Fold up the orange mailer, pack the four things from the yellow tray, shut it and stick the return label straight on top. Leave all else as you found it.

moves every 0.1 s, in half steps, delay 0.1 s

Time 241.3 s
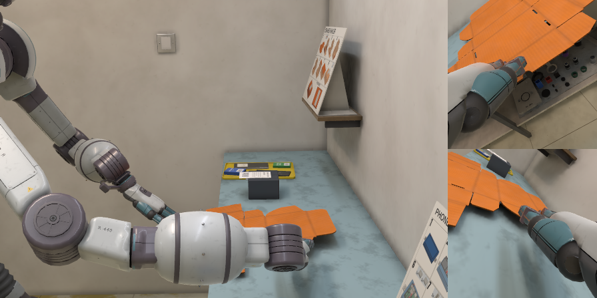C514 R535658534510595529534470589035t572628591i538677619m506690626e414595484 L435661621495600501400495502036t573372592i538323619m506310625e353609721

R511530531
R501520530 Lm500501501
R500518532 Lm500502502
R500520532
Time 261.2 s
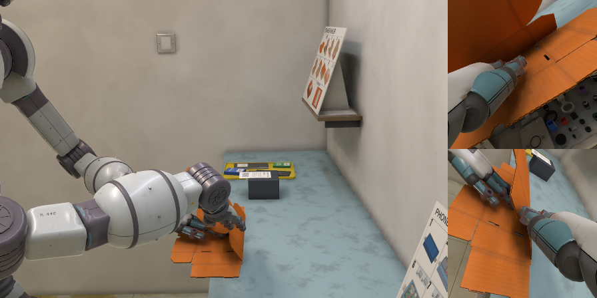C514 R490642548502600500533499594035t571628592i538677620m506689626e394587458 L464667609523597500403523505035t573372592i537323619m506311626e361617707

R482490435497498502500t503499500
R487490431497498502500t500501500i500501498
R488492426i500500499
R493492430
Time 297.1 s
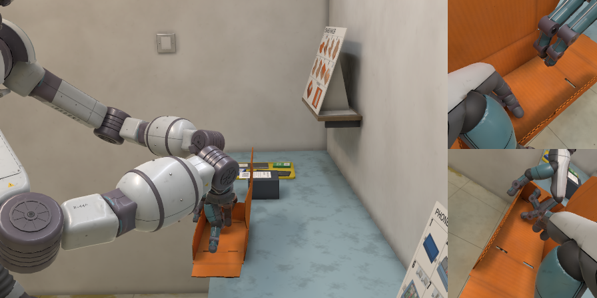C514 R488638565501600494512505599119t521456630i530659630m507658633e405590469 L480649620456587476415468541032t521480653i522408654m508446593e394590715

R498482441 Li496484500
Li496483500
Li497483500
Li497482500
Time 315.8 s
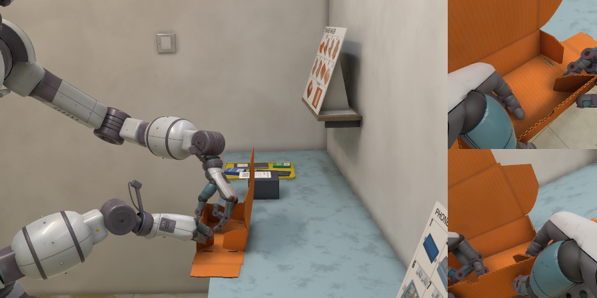C514 R472646591535557575590501457005t522550653i521598654m509554593e327636513 L481649620456587476414468540024t521474653i523413654m509446592e394590715

Rt501510496i502487499m500500496
Rt501511496i501488499m500500496
R502500503t502513496i501491499m500500496
Rt502513496m500500496
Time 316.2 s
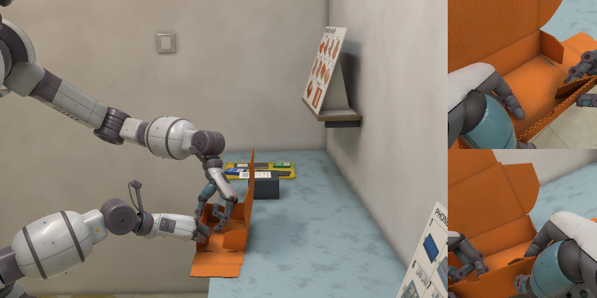C514 R472646591535557575591501458000t521553652i522587654m509555588e328636513 L481649620456587476414468540024t521474653i523412654m509446592e394590715

Rt502513496i500496499m500500496
Rt502513496i500496499m500500496
Rt503512496i500496499m500500496
Rm500500496
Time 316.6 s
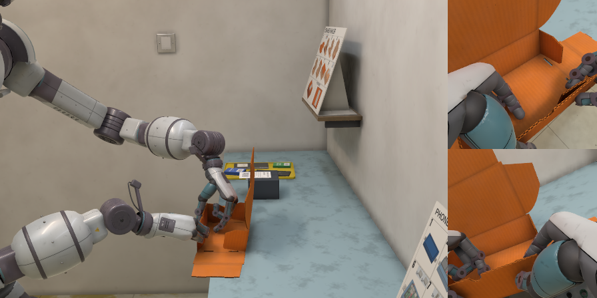C514 R472646592534557575591501458000t521557651i523583653m509555583e327636513 L481649620457587476414468540024t522473653i523412654m509446592e394590715

Rt503511497i500496500
Rm500501498
Rt504517494i501491498e504500495
Rt505521491i502487496e513496479
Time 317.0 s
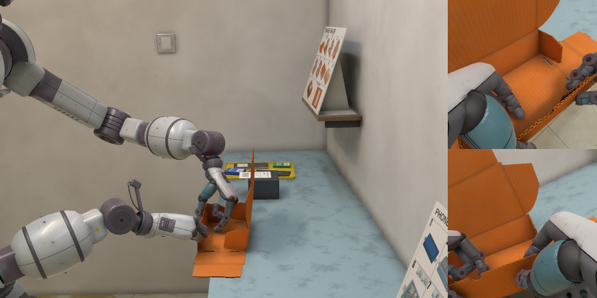C514 R472646592534557575591501458000t521558652i523582654m509555579e327636513 L481649620457587476414468540024t522473653i523412654m509446592e394590715

Rt505522491i502485496e520492465
Rt505523491i502485496e524490460
R509502492497502499500t503511496i501492498e521490464
R512502482t500499500i500499500
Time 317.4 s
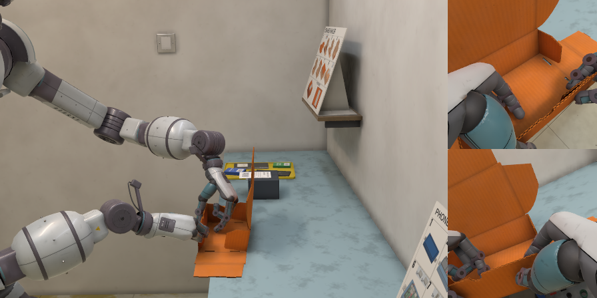C514 R472646591535557575591501458000t521560652i523582654m509556579e330635507 L481649620457587476414468540024t522473653i523411654m509446592e394590715

R514502467i500501500
R511500449t499501499
R509492428498502501500i500502500
R510478411498504501500t500506498i500501500e499472431
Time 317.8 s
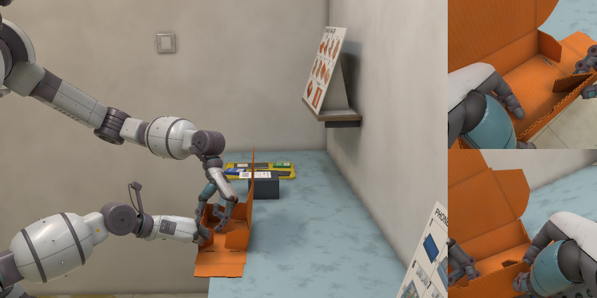C514 R473646584535558574590500457000t521550654i523583654m509556579e332633501 L481649620457587476414468541024t522473653i523411654m509446592e394590715

R502474407499518498500t500503497i499505500m500500501e470482460
R484484419497540495500t501490499i499510501m500499506e424504527
R463500438494558492500t500479501i499514501m500498509e393520592
R457502452495566489500t500477501i499514500m500499509e391524625
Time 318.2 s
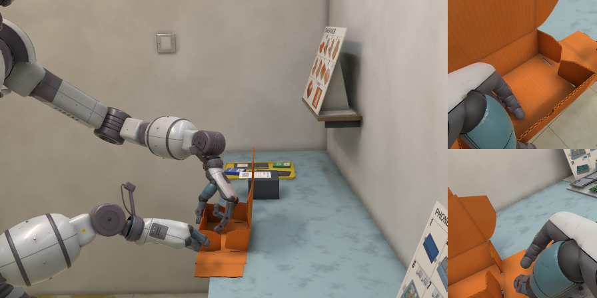C514 R472642566549558565581498441004t521548652i522591654m509555583e325630494 L481649619457587476414468540025t521474653i523412654m509446592e394590715

R456506457495570489500t500479501i500510500m500500507e407518631
R459510458494570492500t500487500i500505500e431512619
R460508459494570492500i500501500m500500503e460508595
R462508458494568492500i500499500e490510567
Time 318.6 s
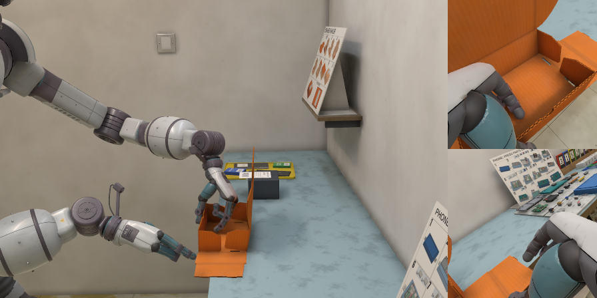C514 R464642555576556533545491411033t521525653i522603655m509554592e307633517 L481649620457587476414468540024t522473653i523412654m509446592e394590715

R465514459495568489500i500498500e516514542
R472526459494568487500i500497500e543516524
R490548468494554485500i500497500e568514486
R515580483498528482500i500497500e585508440
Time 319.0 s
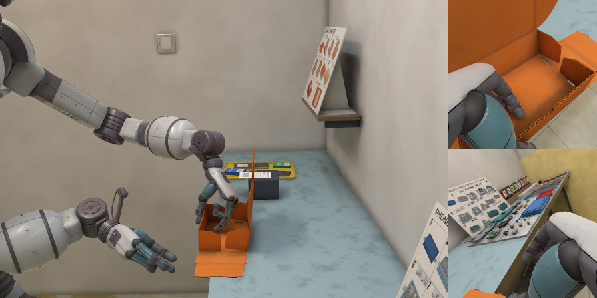C514 R457646545587549493500486401033t521523653i522600654m509554593e308635525 L481649620457587476414468540025t522473653i523411654m509446592e394590715

R525580490498510487500i500497500e575504432
R515546494498502494500i500497500e544500461
Ri500497500
R499502503i500497500 L489520502
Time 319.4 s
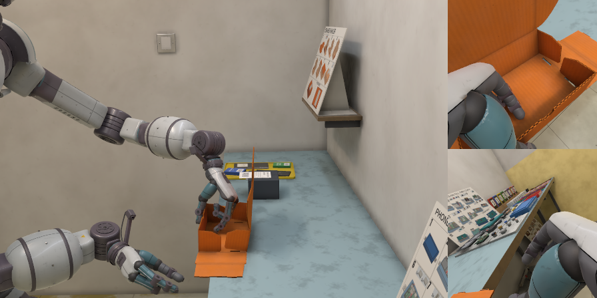C514 R460658543590541486491485401032t521523653i522597655m509554593e321636515 L481649620457587476414468540025t521474653i523412654m509446592e394590715

Ri500497500
R516502499501500502500
R538502499502498503500 L491522501
R553502500504496502500i500499500
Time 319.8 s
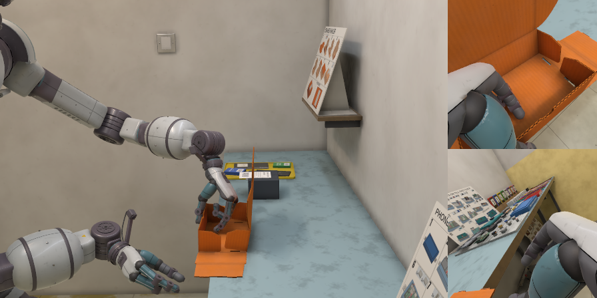C514 R462658543590542486492486401030t521523653i522594655m509554593e322636515 L481649620457587476414468540025t522473653i523411654m509446592e394590715

R559502501504496502500e544506501
R549492501503496505500
R530470499504498507500
R520454501511500509500
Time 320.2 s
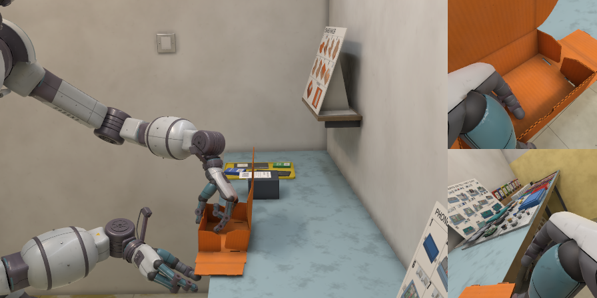C514 R472657543589545490495488401030t521523653i522593655m509554593e330637516 L481649620457587476414468540024t522474653i523412654m509446592e394590715

R521446503520502515500e521506520
R529446507528500520500e540506516
R534448511532500522500t502500500e560502503
R535452515530500523500e571500505
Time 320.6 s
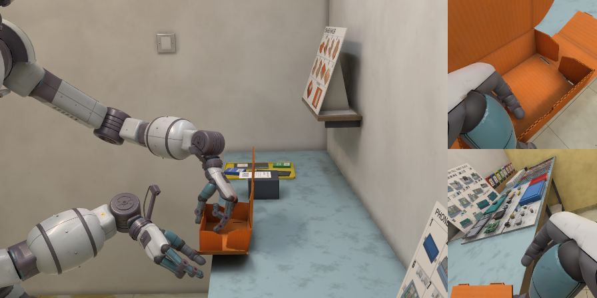C514 R476646544584555497495503400030t519523653i522593655m509554593e335638519 L481649620457587476414468540025t522474653i523411654m509446592e394590715

R532454519530498526500t504500500e576500512
R528458527530496526500t504500501e579498509
R522460533530496526500e578496512
R519464535530494526500e571496529
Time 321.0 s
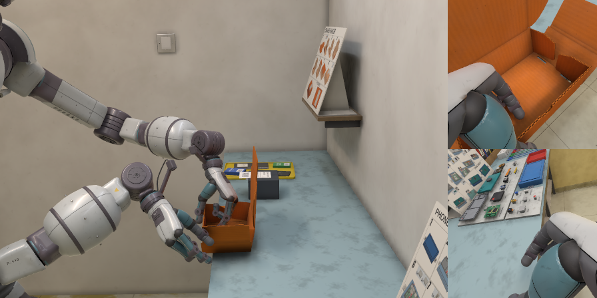C514 R482637550574566512495523403030t522523653i522593655m509554593e349638519 L481649620457587476414468540025t522474653i523411654m509446592e394590715

R515468540530492526500e559498547
R511472548528490524500e553498553
R510476554530490523500e556492529
R509482559532490519500t500499500e562488502
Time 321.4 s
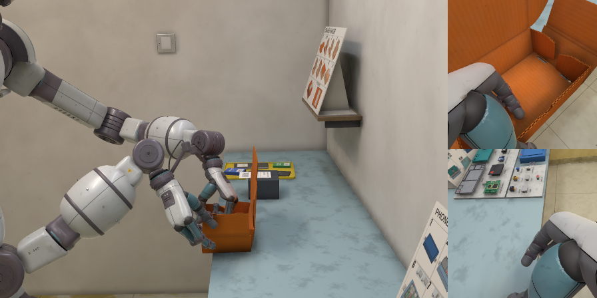C514 R484631559561573531495542409030t523523654i522593655m509554593e361637527 L481649620457587476414468540025t522474653i523412654m509446592e394590715

R511488565534490518500t499499499e560484486
R509500571530490516500e553484481
R509506571523490513500e548482477
R506518566513492513500t499498500e542484484
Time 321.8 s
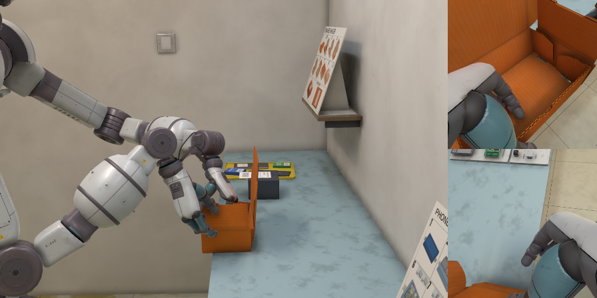C514 R485629574550570550495560420029t523524653i522593655m509554593e373635526 L481649620457587476414468540025t522474653i523412654m509446592e394590715

R507524556498492511500e540486499
R505524543485492510500t498497501
R504518527481494508500t498497501
R505506525483496504500e556474472
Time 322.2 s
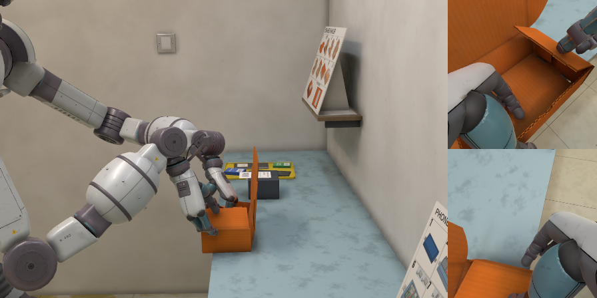C514 R485633584543575550494557418030t522523653i522593655m509554593e381632525 L481649620457587476414468540025t522474653i523412654m509446592e394590715

R505506518482496502500t498498500e594440407
R505508514481496503500e629402374
R503514505478498507500e637378381
R502516503478498507500t500504500i500497500m500500499e627378416
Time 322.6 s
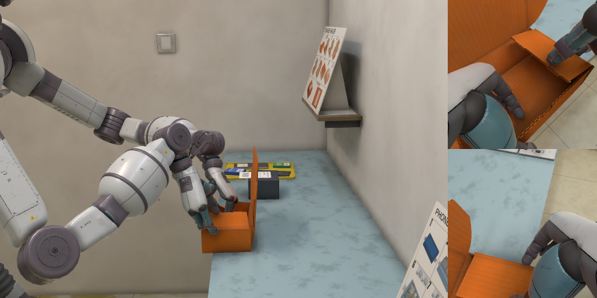C514 R486634587541582540495546411033t521521653i522595655m509554593e398621511 L481649620457587477414468540025t522474653i523412654m509446592e394590715

R503514501481498508500t501508499i501494499m500500497e596402452
R502510499490498507500m500499496e550446478
Rt500507499i500495500m500500496
Rt500504500i500497500m500500496
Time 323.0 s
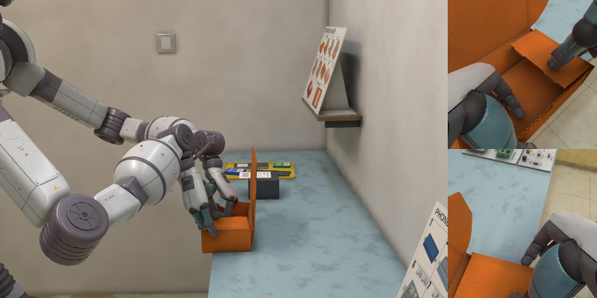C514 R486636587538587531494535407026t522525653i522591654m509554589e417602499 L481649620457587476414468540025t522474653i523412654m509446592e394590715

Ri500499500m500500496
Rt500501500m500501497 L488508503
Ri500501500m500501500 L481470511
Rt499500500m500500502 L477434523t500506500i499494500
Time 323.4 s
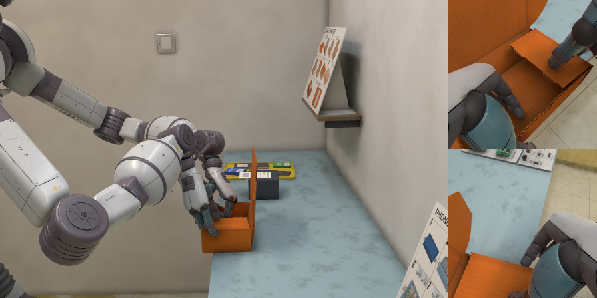C514 R486636586537587531494536407025t522527653i522591654m509554585e417601498 L480649620456587477415467540025t522473653i523410655m509446592e394590715

Rt499499500m500500503 L483408538t500504500i499498500m500500501
Rm500500503 L482418556t500506500i499496500e487454548
Rt500497500m500500503 L482438577
L482452592
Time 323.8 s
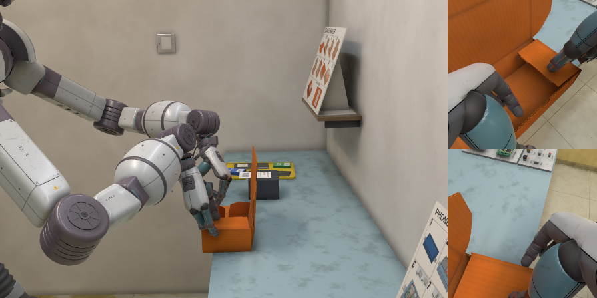C514 R486636586537587531494536407026t522526653i522592654m509554589e417601499 L476632629455586477415466540033t521478653i521405655m509446593e391583723

Ri500501500m500500502 L481460597
Rt499497500m500500503 L484466583
L491482547
R500502500 L506512469500500500500
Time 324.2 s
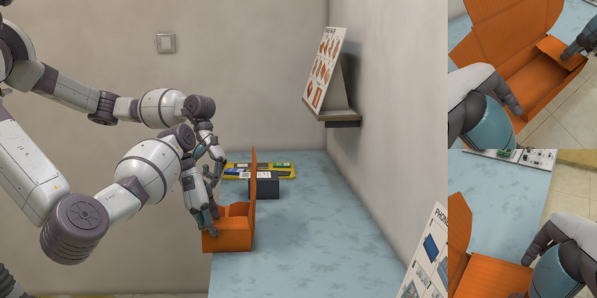C514 R486636587537587531494536407029t522524653i522593654m509554592e417601498 L473624647455586477415466540035t521480653i521404655m509446593e383576734

hold
hold
hold
R498500501
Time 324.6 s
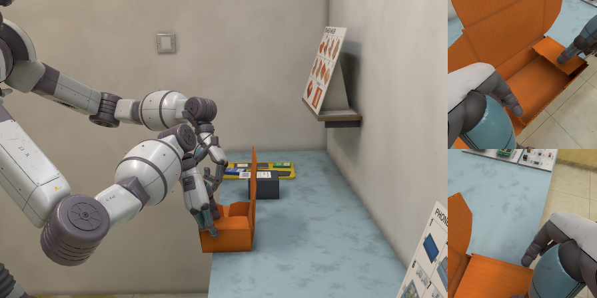C514 R486636586537587531494536407031t521522653i522593654m509554593e417601499 L474626641455586477415466540035t521480653i521404655m509446593e385578732

hold
L498496511
Rt500501501 L494486531
Rt500501501 L493482536
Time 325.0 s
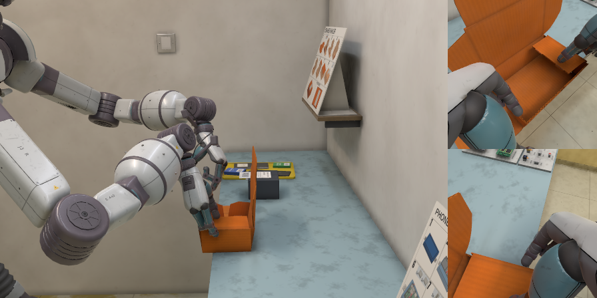C514 R486636586537587531494536407032t521521653i522593654m509554593e417601499 L474625643455586477415466540035t521480653i521404655m509446593e384578733

L494488523
Rt500502500
hold
hold
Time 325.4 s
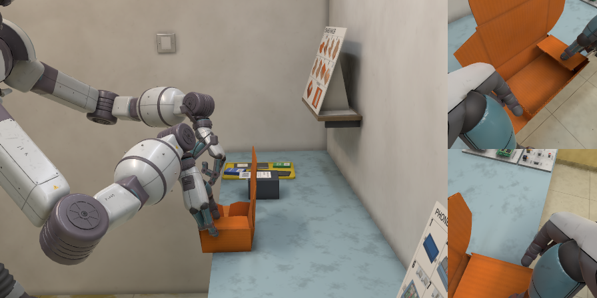C514 R486636587537587531494536407030t522522654i522593654m509554593e417601498 L473623647455586477415466540035t521480653i521404655m509446593e382576736

L502502499
Rt500502499 Li500499500
Lt500508501i500489499m499498506
Lt499526500i502470495m498486526
Lt500548490i506452485m497445546
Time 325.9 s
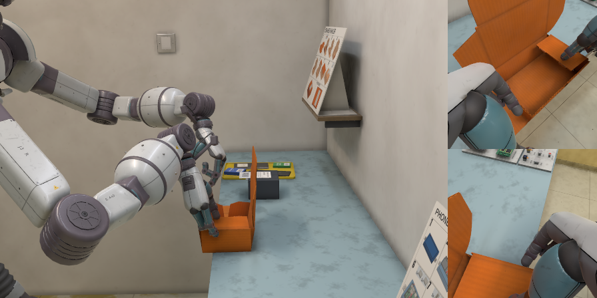C514 R486636587537587531494536407030t521523653i522593654m509554593e417601499 L473623647455586477415466540039t521482653i521401655m509445594e382576735

Lt500549481i508456481m498413534
Lt499535480i507468481m499419510
Lt499518485i503484489m500454494
Lt501507492m500480493
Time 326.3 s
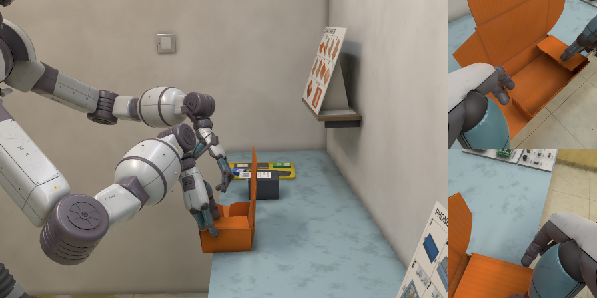C514 R486636586537587531494536407030t521523653i522593654m509554593e417601498 L473623647455586477415466540119t521537638i529347635m506362640e382576735

Lm500489495
hold
L503502501497498499500
Rt499501500 L517510508479484495500
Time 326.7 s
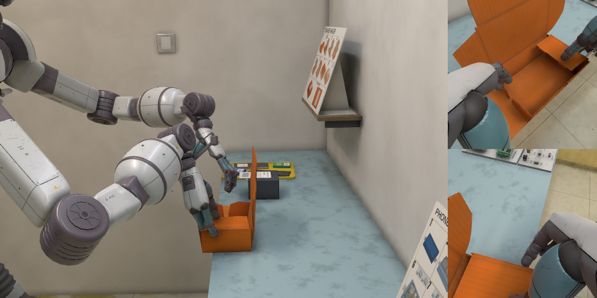C514 R486636586537587531494536407030t521523653i522593654m509554593e417601498 L473623647455586477415466540119t521544630i530341631m505340632e382576735

L533520514462470490500
L542528520451460488500
L544526519449458486500e428548505
L543528517449458486500e430552497
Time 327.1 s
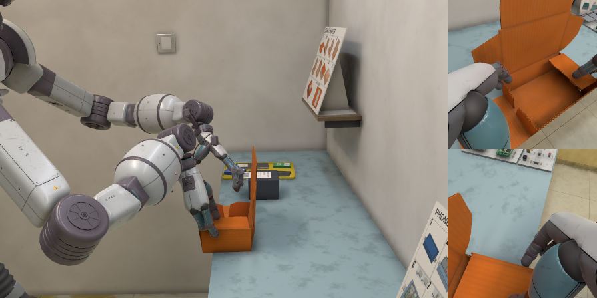C514 R486636586537587531494536407030t521523653i522593654m509554593e417601498 L479626648465581452407479531119t521544630i530341631m506339631e374582736

L541528514449458486500e434560484
L541534514448456487500e435572469
L539540512449458486500e441582453
L532564505461466488500
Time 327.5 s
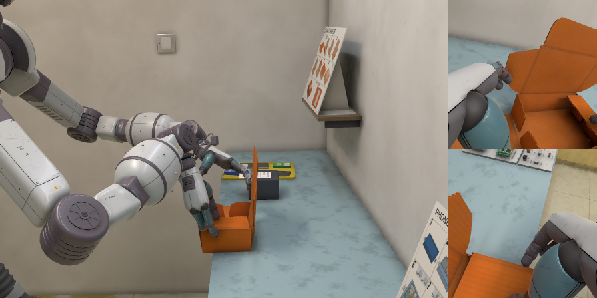C514 R486636586537587531494536407030t521523653i522593654m509554593e417601498 L489631649491560420400494508119t521544630i530341631m506339631e361594734

L522582497473476492500
L511562495486486497500
L503526498
L503502501
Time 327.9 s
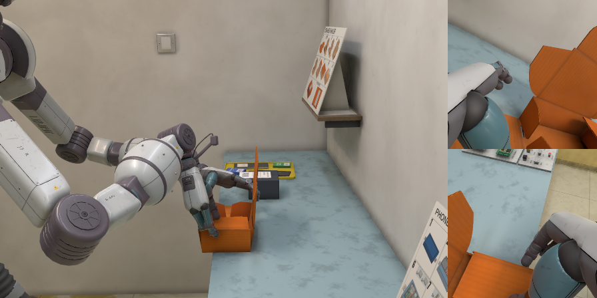C514 R486636586537587531494536407030t521523653i522593654m509554593e417601498 L494643649508542410400499491119t521544630i530341631m506339631e354608722

hold
L501504494
L504508473500502500500
Rt501500500 L508516451499504498500
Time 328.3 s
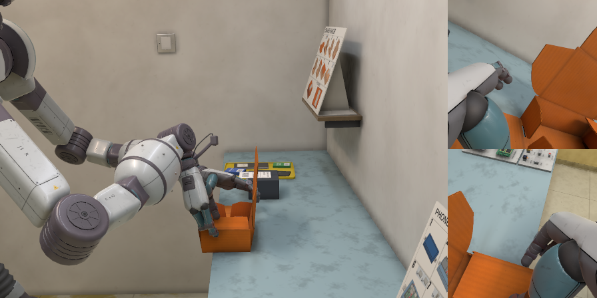C514 R486636586537587531494536407030t521523653i522593654m509554593e417601498 L494643649509542410401500490119t521544630i530341631m506339631e354609722

Rt501500500 L506514441
Rt500499500 L502510446502502499500
L500504450e513500494
Rt500501500 L497504453
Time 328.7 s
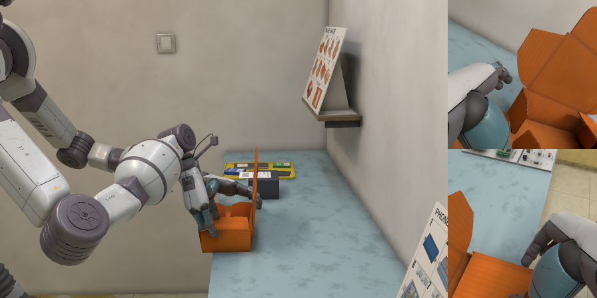C514 R486636586537587531494536407030t521523653i522593654m509554593e417601498 L495646638507542409400500492119t521544630i530341631m506339631e357612717

L500502471
hold
Rt499500500i499500500 L502500499
Lt500501500
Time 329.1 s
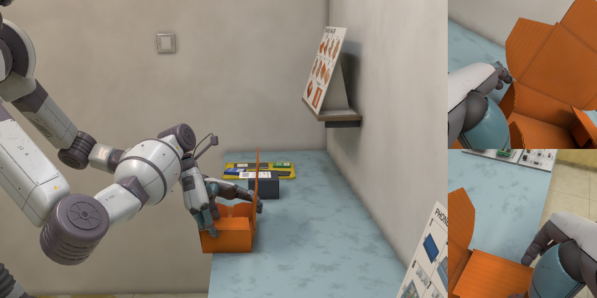C514 R486636586537587531494536407030t522523653i522593654m509554593e417601499 L495646632507542410400501492119t521544630i530341631m506339631e359612716

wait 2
L499500498
L496498498
Ri500499501 L496498498t501500499
hold
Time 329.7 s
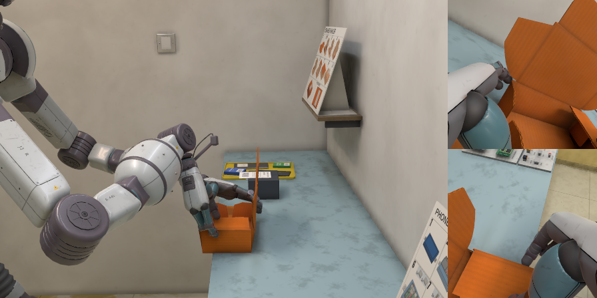C514 R486636586537587531494536407031t522523653i521593654m509554593e417601498 L495646631507542410400500492119t521545630i530341631m506339631e358612716

Lt500499500
Rt498501500
Lt500497502i500502502m500502502
Ri500499499 Lt500494504i500505505m500505505
L499500503t501500500m500505505
Lt500502499i501500500m500505505
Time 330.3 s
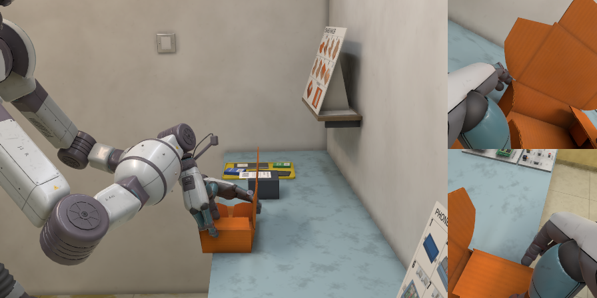C514 R486636586537587531494536407030t521523653i521593655m509554593e417601498 L494646632507542410400501492119t521541632i530343633m506343635e358612716

L498502501t500497502i500502501m500501500
Lt500490507i500507503m500502499
Rt500501500 L498500501499500503500t500484510i499512506m500504500
Lt500485510i499511506m500505502
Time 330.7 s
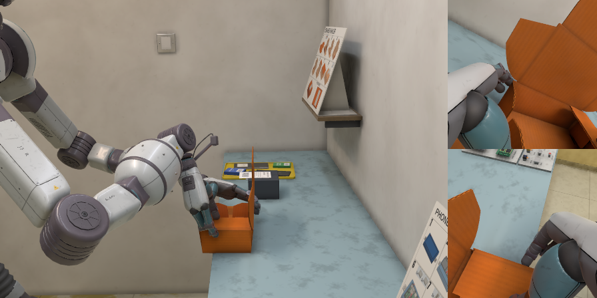C514 R486636586537587531494536407030t521523653i522593655m509554593e417601498 L494646632507542410400500492119t521537635i530347635m506346636e358612716

Li500508505m500504502
Lt500495503i500506504m500503502
Lt500499500
R501502502498498501500 L499502498t500502498i500504502m500500501
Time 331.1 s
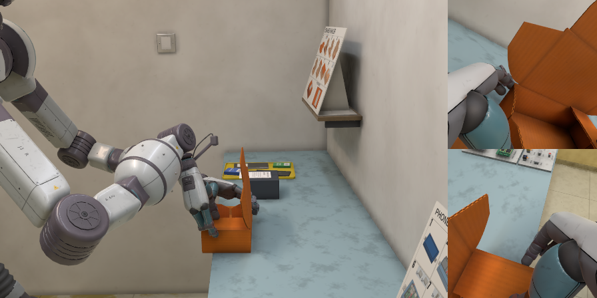C514 R486636586537588531494536407030t521523653i522593655m509554593e417601498 L494646632507542410400500492119t522526643i530353640m506352639e358611717

R509510506489494505500e536466502 Lt499500500i500502502m500500502
R516518506480490509500e568432507 Lt501500501i500501502m500502503
R521520505475488512500t501500500e578416512 Lt503500501m500503503
R517520503474486515500e571418519 Lt501502499i500500501m500502502
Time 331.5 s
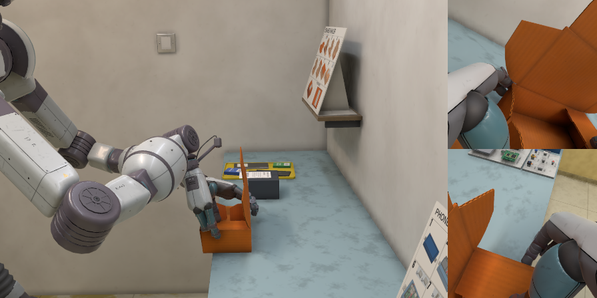C514 R487639587532591524498527404030t521523653i522593654m509554593e424595499 L494646632507542410400499492119t520526644i530355642m506353641e358611717

R512516499474486515500e565422524
R505514497477486516500e555432523 Lt500502499m500500501
R502510496485492510500e532460515 Lt500502499
Lt500507497i500494497m500495498
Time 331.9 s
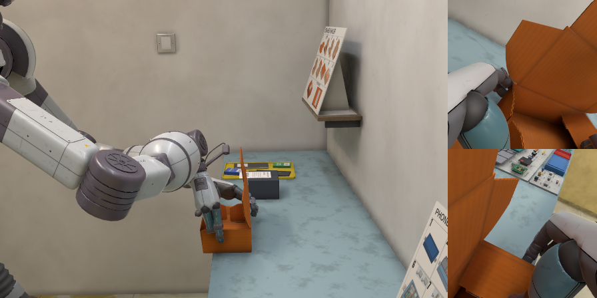C514 R489642586521597511505510401030t522523653i522593654m509554593e437579503 L494646632507542410400499492119t521528643i530355643m506354643e358611717

R500500500500500500500 L500500500t501507497i500492495m500494496
Ri500501500 Li500494496
Lt500503498i500499498
Rt499501499 Li500501500
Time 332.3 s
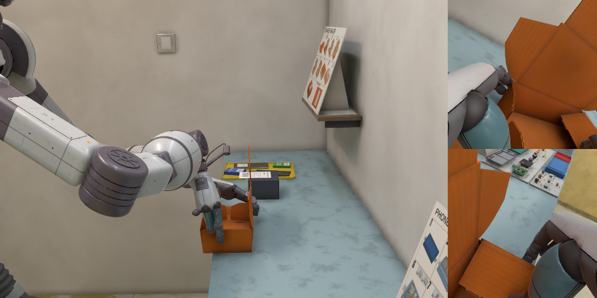C514 R489642586521597511505510401031t522523653i522593654m509554593e438577504 L494646632507542410400499492119t522536639i530348638m506348639e358611717

hold
hold
R501500497t499501500
R501500497498502501500t498501500
R501502497
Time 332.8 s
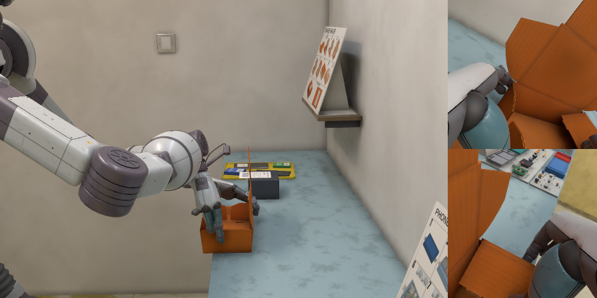C514 R489642586521597511505510401031t522522653i522593654m509554593e438577503 L494646632507542410400499492119t521537639i530349638m506348639e358611717

hold
hold
hold
R501502497497498502500t500500501i500498500e509486503
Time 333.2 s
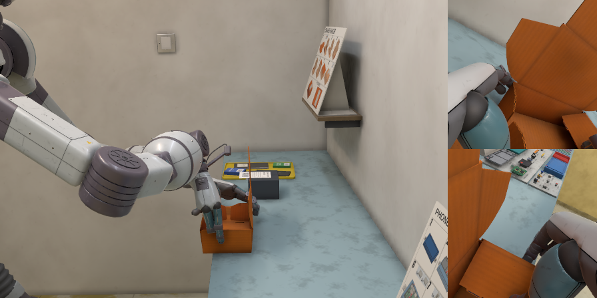C514 R489642586520597510504509401031t521522653i522593654m509554593e438577504 L494646632507542410400499492119t521537639i530349638m506348639e358611717

R501504497492496503500t500499500i500496500e517474508
R501504497491496504500i500496500e521470513
R501506497489496505500i500496500e520472515
R501504494489498505500i501496500e521470517
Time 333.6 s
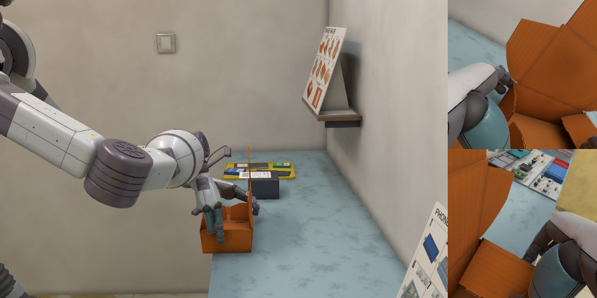C514 R489643585518598506506505400030t522521653i522590654m509554593e441573505 L494646632507542410400499492119t521537639i530349638m506348639e358611717

R501504494489498505500i501496500e521468517
R499504496488498503500i501496500e521468520
R501504497488498503500i500496500e520468523
R501504497489500502500i500496500e520468523
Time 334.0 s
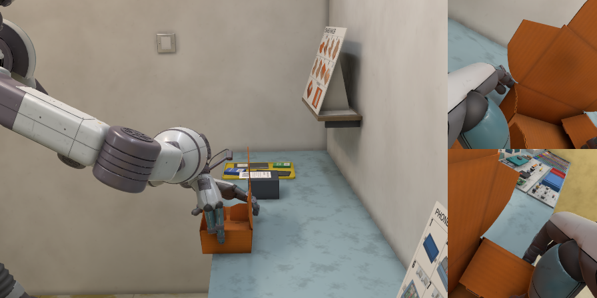C514 R489643584516599498508497400028t522521653i523585655m509554593e445567508 L494646632507542410400499492119t521537639i530349638m506348639e358611717

R501502497489500502500i500496500e518468524
R499502496488500503500i500496500e518470526
R501502497488500503500i500496500e517472525
Rt500506500i500496499
